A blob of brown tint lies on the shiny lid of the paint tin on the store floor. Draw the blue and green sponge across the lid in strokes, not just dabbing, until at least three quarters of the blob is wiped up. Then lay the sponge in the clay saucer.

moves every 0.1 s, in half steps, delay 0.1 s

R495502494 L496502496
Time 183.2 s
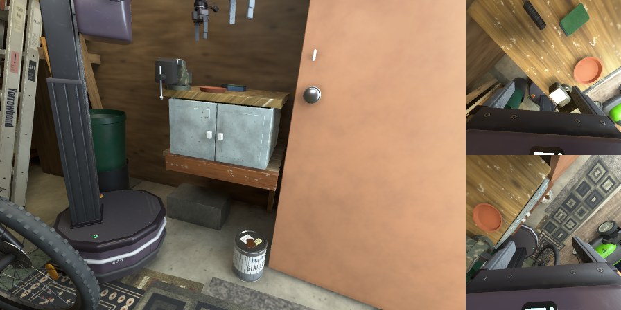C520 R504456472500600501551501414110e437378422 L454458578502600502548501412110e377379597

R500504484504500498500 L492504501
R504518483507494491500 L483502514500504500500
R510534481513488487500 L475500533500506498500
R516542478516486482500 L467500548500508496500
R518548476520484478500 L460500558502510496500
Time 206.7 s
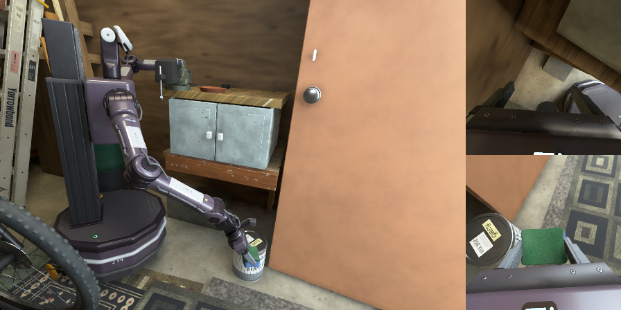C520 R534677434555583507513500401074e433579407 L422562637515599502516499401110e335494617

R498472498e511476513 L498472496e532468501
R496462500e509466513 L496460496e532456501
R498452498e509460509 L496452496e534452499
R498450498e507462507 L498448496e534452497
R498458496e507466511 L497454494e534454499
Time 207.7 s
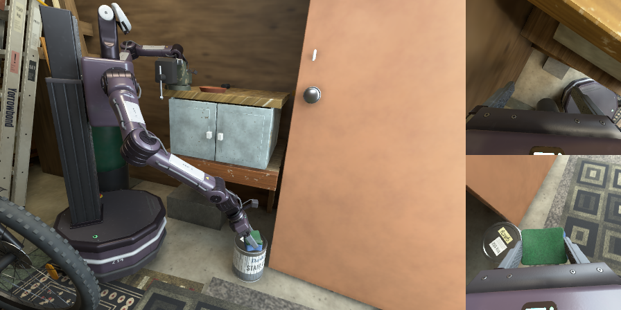C520 R534655434556583507513500401074e433557405 L422540637515599502516499401110e335474616

R498464498e510470517 L496462496e534458501
R498470498e512474521 L498468496e536458502
R498484498e512486523 L497482494e536470502
hold
R498502498
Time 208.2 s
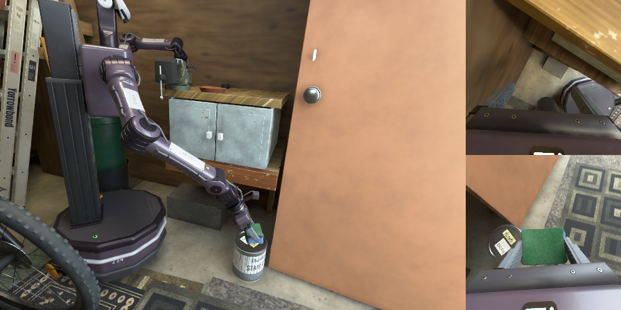C520 R534647434555583507513500401074e433547406 L422532637515599502516499401110e335464617

hold
hold
hold
R496476504500496500500
R495448511500490500500
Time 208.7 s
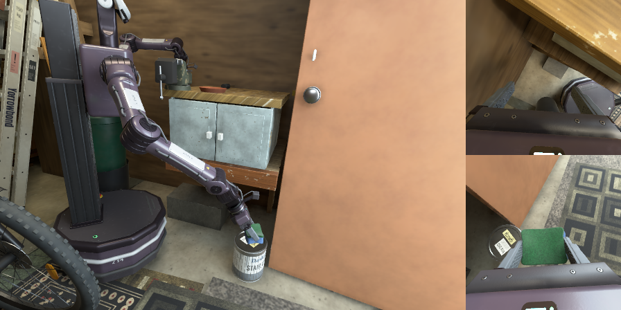C520 R534647434555583508514500401074e433547406 L422532637515599502516499401110e335464617

R495422515500486498500 L496500496
R494406519500484500500
R494396519500484500500
R494394517500482500500
R493394515500482500500
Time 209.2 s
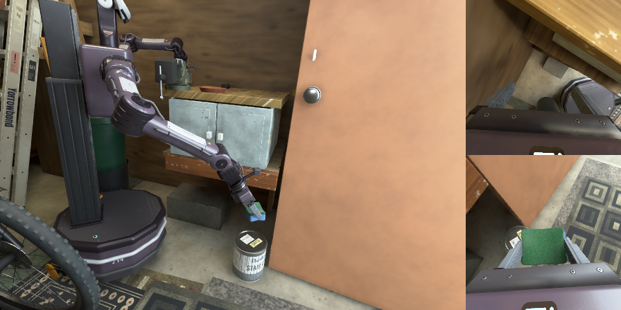C520 R533622441554583515528500404074e433532396 L422532637515599502516499401110e334464617

R491394513500482500500e517430492
R491392515500482498500e516428496
R491390515500482498500
R490390517500482500500
R490390517500482498500
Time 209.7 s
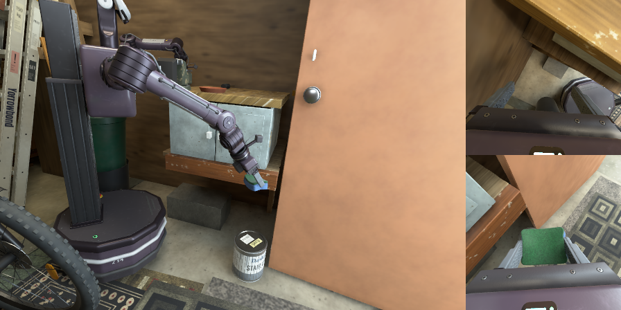C520 R531593448550583525545499411074e436503393 L422532637515599502516499401110e334464617

R488392519502480498500
R488392521502480500500e500494500
R484398520500480500500e506498503
R484398518500480500500e509492507
R490380521502480498500e514480515
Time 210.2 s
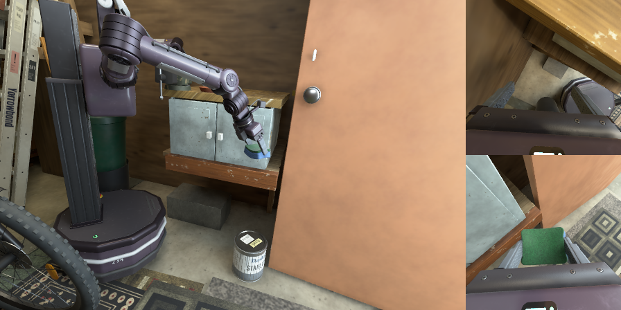C520 R530563454545583533560499420074e432487393 L422532637515599502516499401110e335464617

R490382517502482498500e518474520
R487390513502484498500e521464526
R489386515502484498500e521446534
R489388515502482498500e522428544
R488392521502480498500e521416554
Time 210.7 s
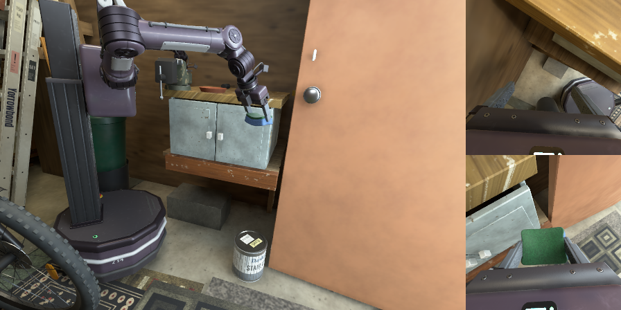C520 R529533461538583541573500432074e431482394 L422532637515599502516499401110e335464617

R481398530500480500500e520412560
R474404539500478500500
R463414550500476500500
R452426559500474500500
R442442568500470500500
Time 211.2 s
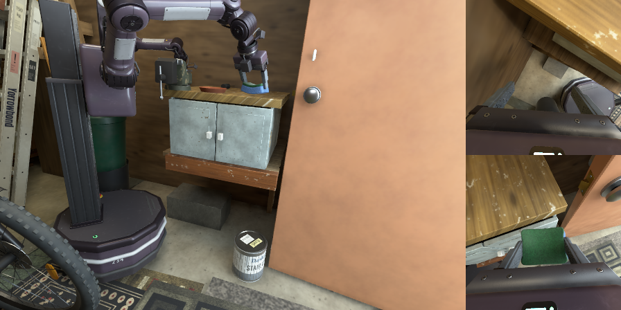C520 R522507474528583549586500450074e430466402 L422532637515599502516499401110e334464617

R435456573502466500500
R429474575502466500500
R425486578502468500500
R425496578500470500500
R425500576500470500500
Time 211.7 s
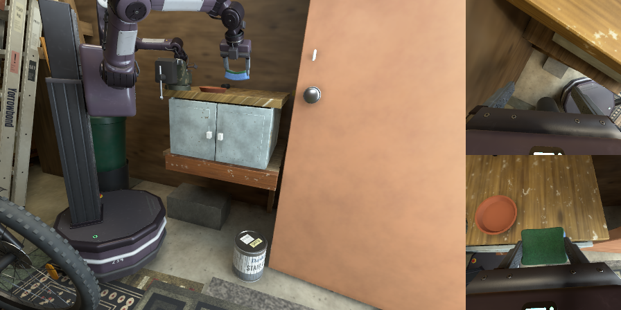C520 R504498497512582555598500479074e430460407 L422532637515599502516499401110e335464617

R423500576502470500500
R423500576502470500500
R427500574500472500500
R433500569500474502500
R447500552502480502500
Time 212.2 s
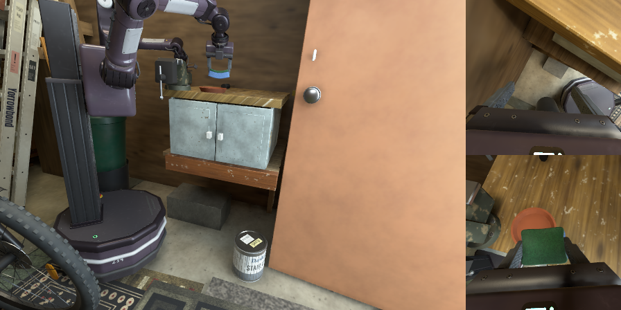C520 R483498520496583556600499507074e433456413 L422532637515599502516499401110e335464617

R465500532502488500500
R485500512502494500500
hold
hold
hold
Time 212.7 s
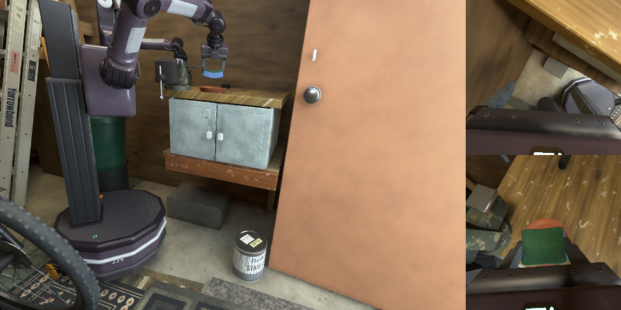C520 R477498526491583556599500516074e435455416 L422532637515599502516499401110e335464617

R499516508
R498534520
R498542520
R499542512
R500536504
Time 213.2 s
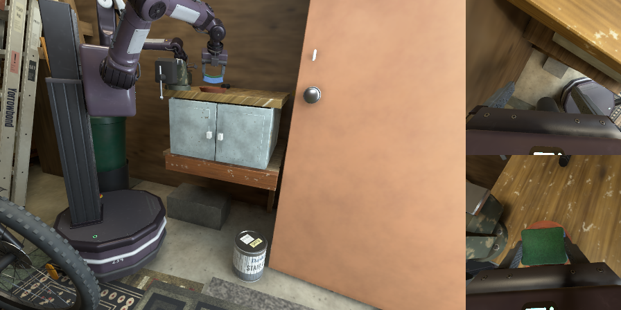C520 R477505531491583556599500516074e438456418 L422532637515599502516499401110e335464617

R500530498500502500533
R498518496
hold
hold
hold
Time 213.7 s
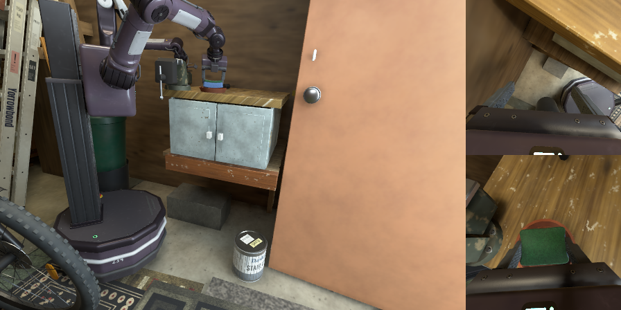C520 R477510532491583556599500515085e440457419 L422532637515599502516499401110e335464617

hold
hold
hold
R499500494
hold
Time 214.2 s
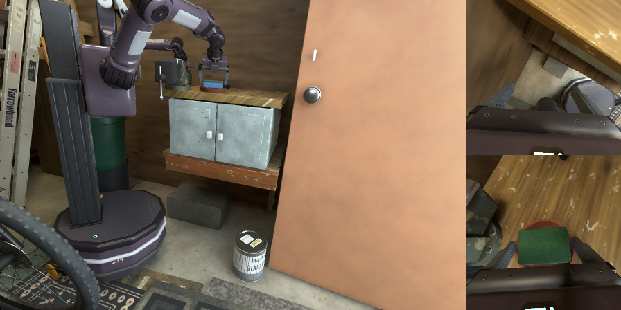C520 R477510532491583556599500515107e440457419 L422532637515599502516499401110e335464617

hold
hold
hold
R499500490
hold
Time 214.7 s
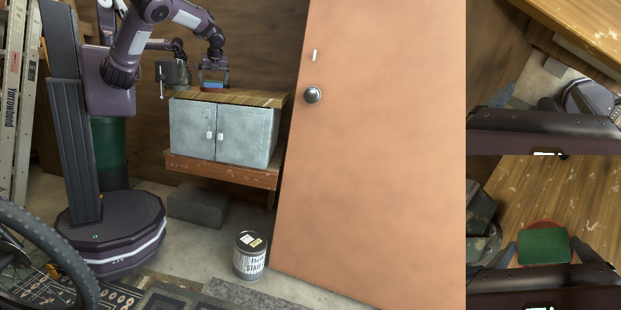C520 R477510532491583556599500515107e440457419 L422532637515599502516499401110e335464617

R499500492
hold
hold
R501482490
R502462482502500500500
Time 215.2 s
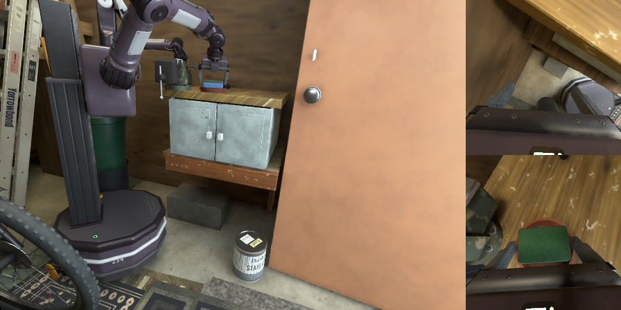C520 R477510531491583555599500515107e439457419 L422532637515599502516499401110e335464617

R503442468
R506430455
R505428449
R505436447
R504452455
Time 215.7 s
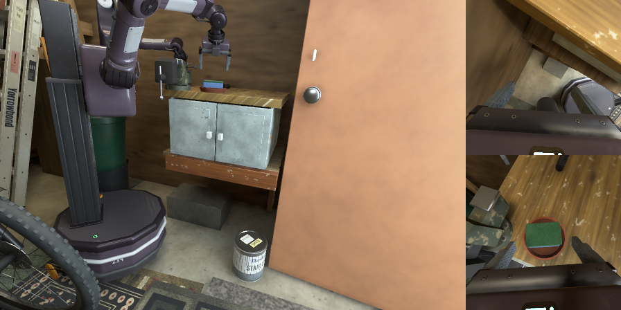C520 R478492522491582556599500516107e433455415 L422532637515599502516499401110e335464617

R503470470
R502486484
hold
hold
hold
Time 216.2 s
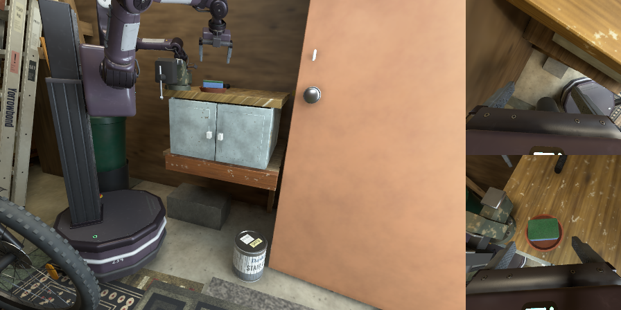C520 R479486517491582556599500516107e429453414 L422532637515599502516499401110e335464617

hold
hold
hold
hold
hold
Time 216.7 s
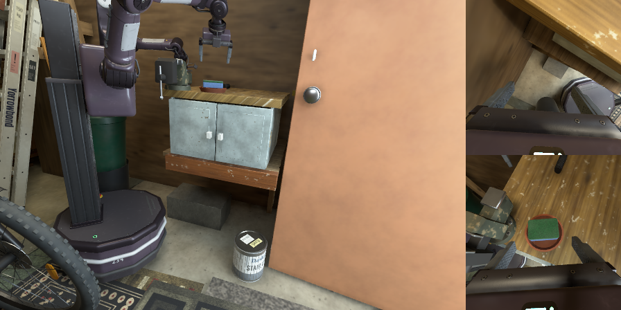C520 R479486517491582556599500516107e429453414 L422532637515599502516499401110e335464617

hold
hold
hold
hold
hold
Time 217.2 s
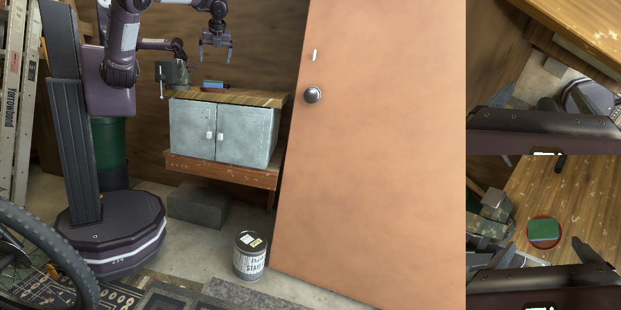C520 R479486517491582556599500516107e429453414 L422532637515599502516499401110e335464617

hold
hold
hold
hold
hold
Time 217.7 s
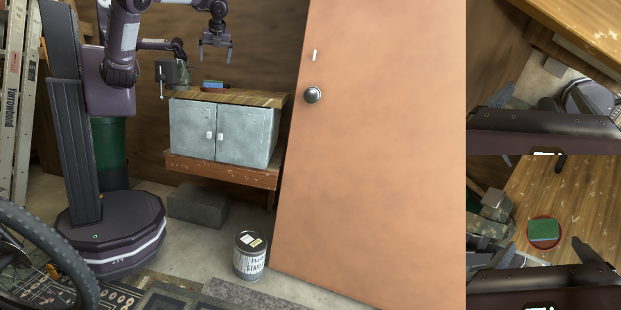C520 R479486517491582556599500516107e429453414 L422532637515599502516499401110e335464617

done
